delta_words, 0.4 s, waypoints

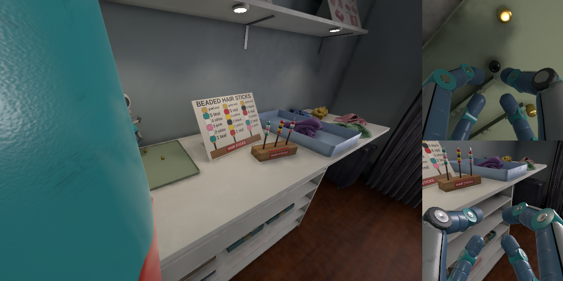R 223 263 15, 44 0 90, 64 70 -31, 30, tips 0 -22 123, 22 0 123, 0 21 123, -22 0 123. L -374 342 573, 1 100 0, 86 -1 52, 26, tips 0 20 123, 19 0 123, 0 -19 123, -20 0 123. Base. Head 58 28. Camera 409, 0 47 88, 100 0 0

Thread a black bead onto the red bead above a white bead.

R right 0 close 1t500500500i500500500m500500500r500500500 L right 2 down 50 away 3 tipaway 0 close 1t500499500i499500500m500500500r500500500 B500500500
